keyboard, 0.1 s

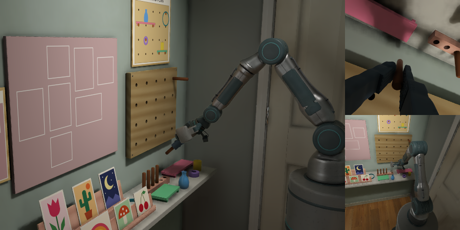R 26 500 1780, -65 70 29, -34 8 -94, 14. Base. Camera 665, 0 19 98, 100 -2 0

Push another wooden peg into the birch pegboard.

> d6 r4 w9 i1 e1 j4 x14
